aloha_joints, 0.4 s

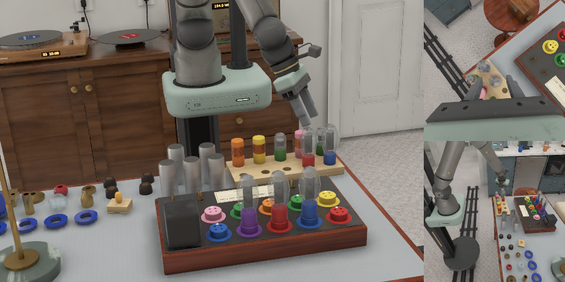R joints 5 26 27 122 14 15 -51, 490 212 156, 24 35 -91, 83 -56 0, 53. Torso joints 510. Base. Camera 1767 -186 675, -91 11 -39, 15 99 -7
[0.081, 0.448, 0.475, 2.134, 0.250, 0.261, -0.888, 0.48, 0.510, 0.000, 0.000, 0.000]

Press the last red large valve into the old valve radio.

[0.074, 0.518, 0.469, 2.145, 0.237, 0.184, -0.900, 0.48, 0.510, 0.000, 0.000, 0.000]
